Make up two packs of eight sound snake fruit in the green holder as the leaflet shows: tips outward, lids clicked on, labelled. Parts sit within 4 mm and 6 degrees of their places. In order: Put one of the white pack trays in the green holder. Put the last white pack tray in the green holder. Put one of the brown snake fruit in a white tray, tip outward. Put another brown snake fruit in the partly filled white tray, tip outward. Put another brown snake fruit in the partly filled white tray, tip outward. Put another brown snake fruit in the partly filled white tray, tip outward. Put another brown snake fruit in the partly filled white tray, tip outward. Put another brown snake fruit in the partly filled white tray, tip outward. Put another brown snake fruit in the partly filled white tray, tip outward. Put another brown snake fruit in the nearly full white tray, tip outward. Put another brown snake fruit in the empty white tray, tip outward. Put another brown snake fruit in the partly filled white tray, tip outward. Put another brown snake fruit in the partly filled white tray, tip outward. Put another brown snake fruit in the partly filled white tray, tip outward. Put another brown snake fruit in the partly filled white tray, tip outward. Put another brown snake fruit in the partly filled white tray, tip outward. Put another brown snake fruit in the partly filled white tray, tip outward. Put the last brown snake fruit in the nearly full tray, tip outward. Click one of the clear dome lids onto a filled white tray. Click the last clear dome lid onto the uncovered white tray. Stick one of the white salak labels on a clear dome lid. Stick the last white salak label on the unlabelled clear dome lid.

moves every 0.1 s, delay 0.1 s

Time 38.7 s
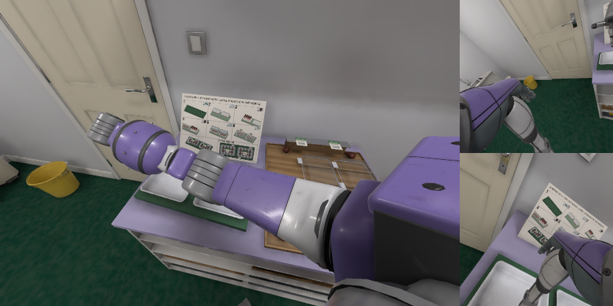C543 R435607360500600500538500592070t515488623i515602625m506543574r490540566e493567304 L366547223500600500556500417096t515512623i521394624m504394625r487393622e400558164 E466542

B516533471
B514529474
B512524477
B508517483
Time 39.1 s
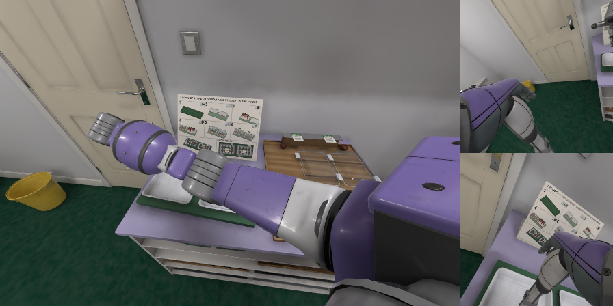C543 R435607360501600500538500592070t515488623i515602625m506543574r490540566e494567304 L366548223500600500556500417096t515512623i521394624m504394625r487393622e400558164 E466542

B505512489
B503506495
hold
hold
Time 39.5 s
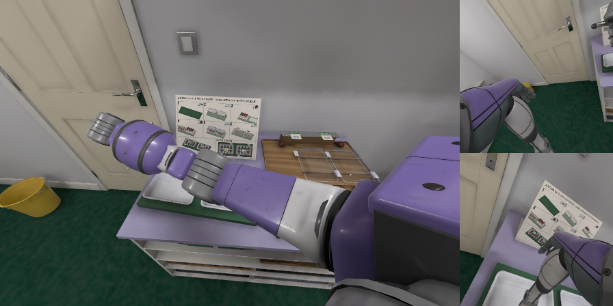C543 R435607360501600500538500592070t515488623i515602625m506543574r490540566e494567304 L366547223500600500556500417096t515512623i521394624m504394625r487393622e400558164 E466542

hold
hold
hold
hold
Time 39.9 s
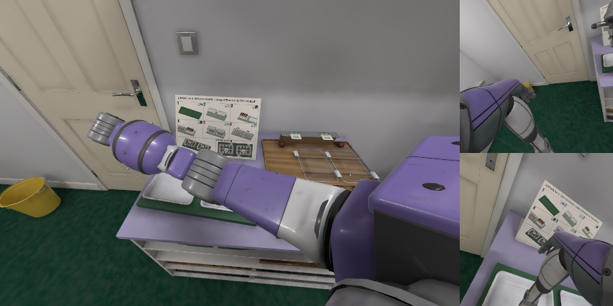C543 R435607360500600500538500592070t515488623i515603625m506543574r490540566e493567304 L366547223500600501556500417096t515512623i521394624m504394625r487393622e400558164 E466542

hold
hold
hold
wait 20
Re502497505
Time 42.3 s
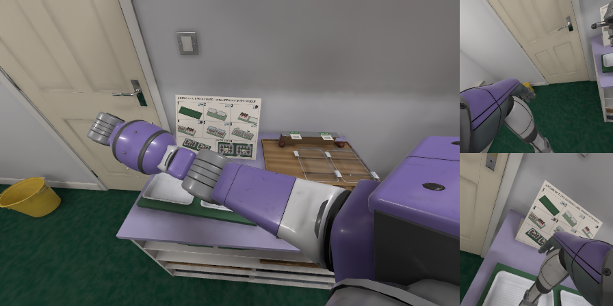C543 R435607360500600500538500592070t515488623i515603624m506543574r490540566e493567303 L366547223500600501556500417096t515512623i521394624m504394625r487393622e400558164 E466542

Re505492510
Re507489513
Re506487513
Re506486513
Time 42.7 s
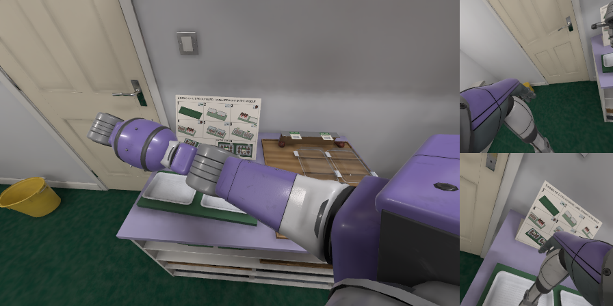C543 R435607360501600501538499592071t515488623i515604624m506543574r490540566e496563308 L366547223500600501556501417096t515512623i521394624m504394625r487393622e400558164 E466542

Re505484512
Re504484510
Re502483509
Re502482508
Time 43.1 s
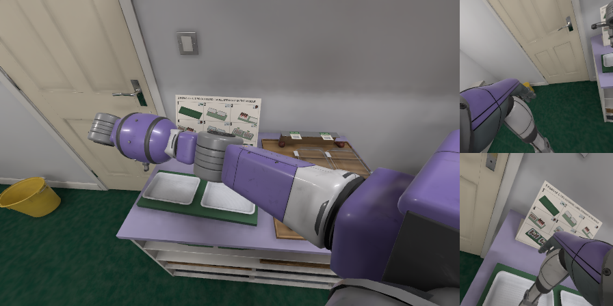C543 R435607360501600501539499592071t515488623i515604624m506543574r490540566e497556313 L366547223500600501556501417096t515512623i521394624m504394625r487393622e400558164 E466542

Re501482507
Re500481506
Re499481504
Re498482502
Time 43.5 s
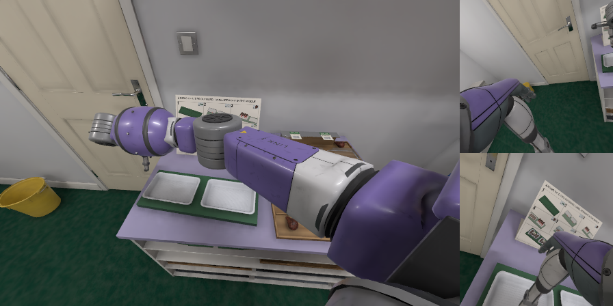C543 R435607360501600501539499592071t515488623i515604624m506543574r490540566e497548315 L366547223500600500556500417096t515512623i521394624m504394625r487393622e400558164 E466542

hold
hold
hold
hold
hold
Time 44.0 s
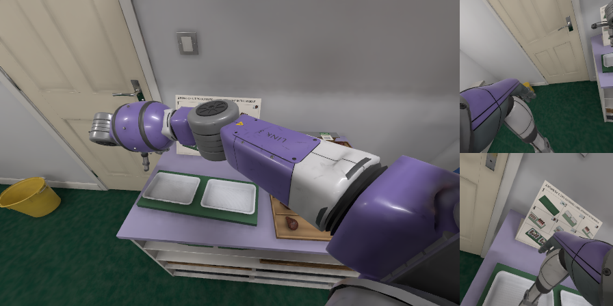C543 R435607360500600500539500592071t515488623i515604624m506543574r490540566e497546315 L366547223500600500556500417096t515512623i521394624m504394625r487393622e400558164 E466542

R513501506500503500500t501507502i500496501
R527501513500507500500t501513502i500491501
R540501520500511500500t500514501i500488500e528497520
R547502523500513500500t500510500i500493499e533496521
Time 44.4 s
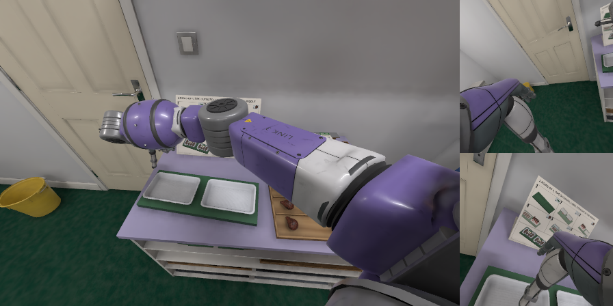C543 R445607365500600501547499588054t515499626i515593627m506543574r490540566e505545320 L366547223500600501556500417096t515512623i521394624m504394625r487393622e400558164 E466542

R550502523500513500500e535498519
R552502522499514500500t500503498i500495499e538500516
R554502521499514500500t500508500i500489500e537500514
R553503519499514499500i500493500e537500511
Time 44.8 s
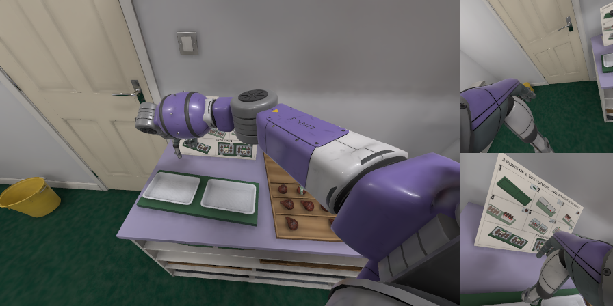C543 R467608374500600500564500577042t515506624i515585625m506543574r490540566e520545328 L366547223500600501556501417096t515512623i521394624m504394625r487393622e400558164 E466542

R553502518500513500500t500506500i500496500m500500499e535500511
R554503517500514500500t499500500i500498500m500501500e537500508
R555502515500514500500t500503500i500497500m500500501e536500506
R555503512500514499500t500503500m500500501e536500504
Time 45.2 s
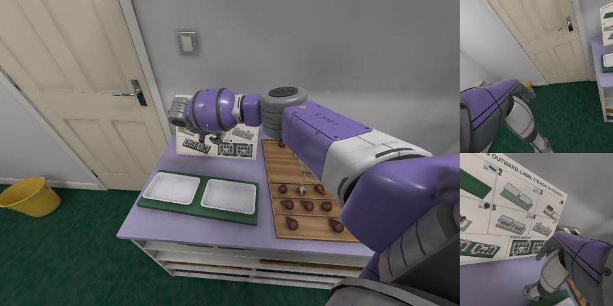C543 R490609381500600500578500563035t515511625i515580625m506544574r490540566e536545331 L366547223500600501556501417096t515512623i521394624m504394625r487393622e400558164 E466542

R556503510500513499500e536500503
R556503509500513500500t500501500i500498500e536500501
R555503507500513500500t500505499i500493499m500500498r500501499e535499498
R555504505499514500500t500501500i500499500m500500499r500501500e534500497
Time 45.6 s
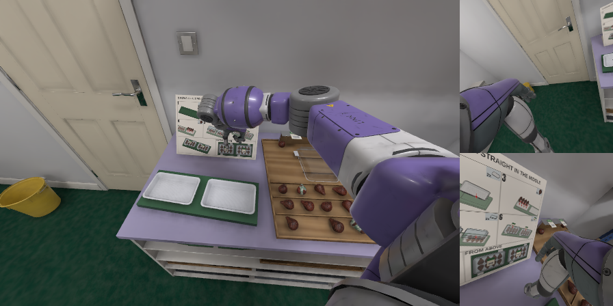C543 R514611384500600500589500546030t515515624i515576625m506544574r490540566e552545331 L366547223500600501556501417096t515512623i521394624m504394625r487393622e400558164 E466542

R555504503499514500500t500501500i500502500e534500495
R556504500500513500500m500500501r500500501e534499494
R556503498500513500500
R556505496500514499500
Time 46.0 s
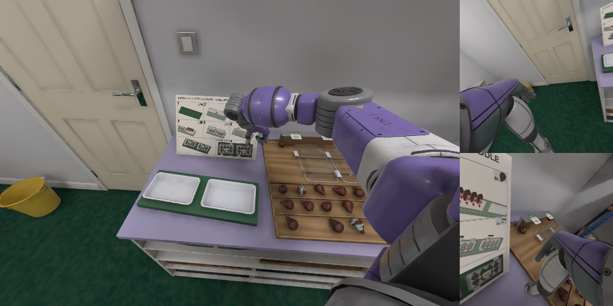C543 R538612385500600500596500528030t515516624i515578625m506544574r490541566e567545328 L366547223500600501556501417096t515512623i521394624m504394625r487393622e400558164 E466542

R556505494500514499500
R556504491500514500500
R555504488500514500500
R555504487500514500500
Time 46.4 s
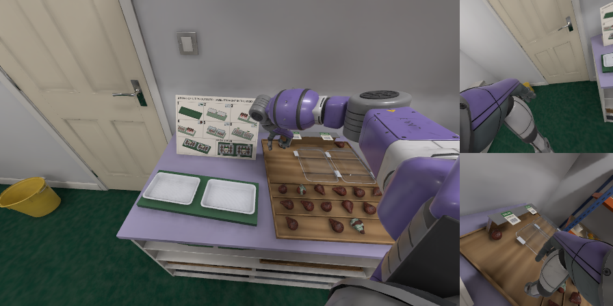C543 R561614381500600500600500507030t515516624i515578625m506544574r490541566e581544323 L366547223500600501556500417096t515512623i521394624m504394625r487393622e400558164 E466542

R555505484500513500500
R553505482499513500500
R553505480499514500500
R551505479500514500500
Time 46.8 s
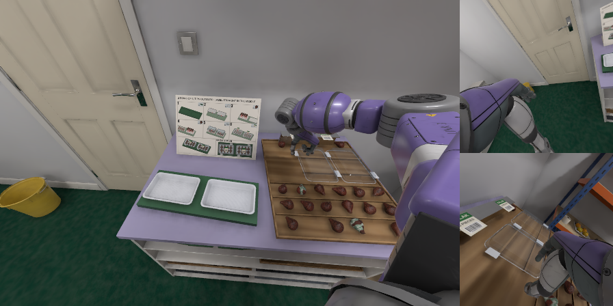C543 R584616373500600500599500487030t515516624i515578625m506544574r490541566e593542315 L366547223500600501556501417096t515512623i521394624m504394625r487393622e400558164 E466542

R550505476500513499500
R551505474500514500500
R549505473500514500500
R547505471500513500500
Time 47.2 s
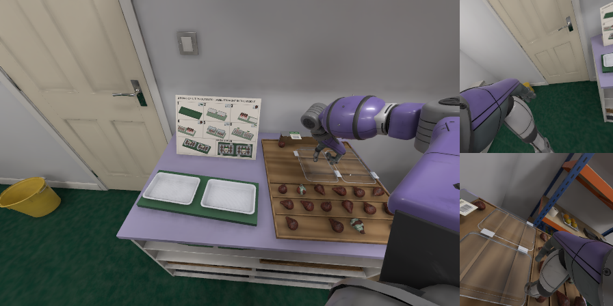C543 R606619362500600500594500467030t515516624i515578625m506544574r490541566e603539306 L366547223500600501556501417096t515512623i521394624m504394625r487393622e400558164 E466542

R546505469500513500500
R546505468500514500500
R545505467499514500500e515494480 Le500500499
R545505465499513500500
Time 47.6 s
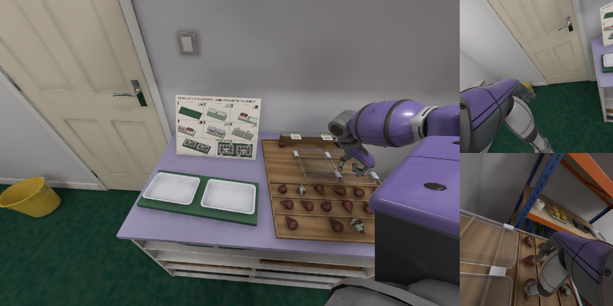C543 R626621348500600500586500449030t515516624i515578625m506544574r490541566e610535297 L366547223500600501556501417096t515512623i521394624m504394625r487393622e400558163 E466542

R542505465500513500500
R542505462500514499500
R540505463500513500500
R539505464500513500500
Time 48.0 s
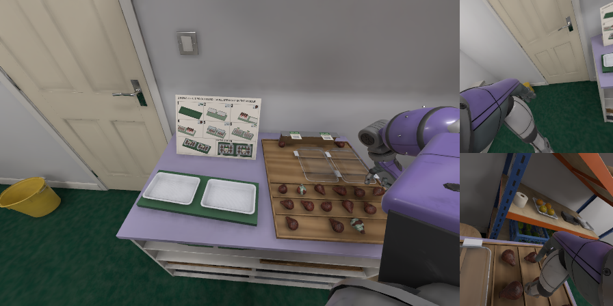C543 R643623332500600500574500433030t515516624i515578625m506544574r490541566e615531289 L366547223500600501556501417096t515512623i521394624m504394625r487393622e400558163 E466542

R530504471500510500500
R521502479500507500500
R510501490
hold
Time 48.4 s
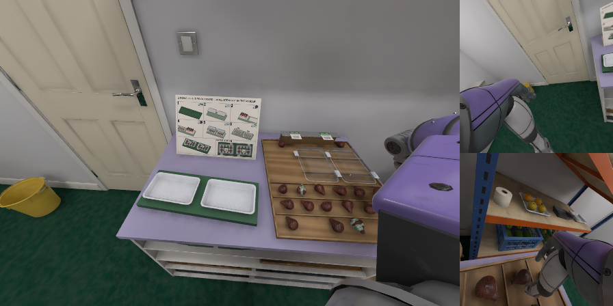C543 R653624323500600501567501425030t515516624i515578625m506544574r490541566e616530286 L366547223500600501556501417096t515512623i521394624m504394625r487393622e400558163 E466542

hold
R500500500
R500501500499501500500
R500509500
R500518500500501500500
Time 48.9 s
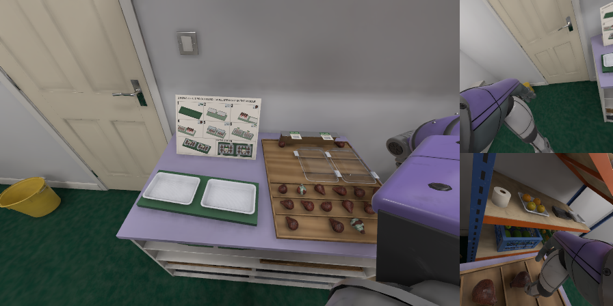C543 R653626323500600500566500425030t515516624i515578625m506544574r490541566e615531287 L366547223500600501556500417096t515512623i521394624m504394625r487393622e400558163 E466542

R500523500500501500500
R500523500500502500500
R500519500
R500514499
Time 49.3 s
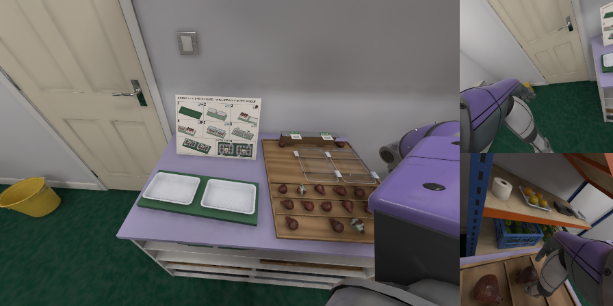C543 R653635323499600500564500423030t515516624i515578625m506544574r490541566e612535293 L366547223500600501556500417096t515512623i521394624m504394625r487393622e400558163 E466542

R500512499
R500510500
R501506500
hold
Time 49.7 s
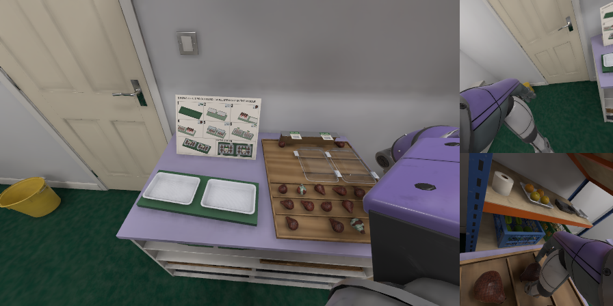C543 R653639323499600500564500423030t515516624i515578625m506544574r490541566e610538296 L366547223500600501556500417096t515512623i521394624m504394625r487393622e400558163 E466542

hold
hold
Rt500506500i500495500
hold
hold
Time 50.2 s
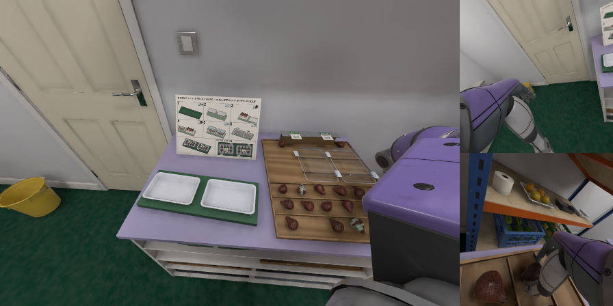C543 R653639323500600500564500423024t515519624i515574625m506544574r490541566e611538296 L366547223500600501556500417096t515512623i521394624m504394625r487393622e400558163 E466542

Rt500504500i500496500
Rt500504500i500496500
Rt500501500i500496500
Rt500503499
Rt501508498i501493498m500500497r500500498
Rt501512498i501490498r500500497
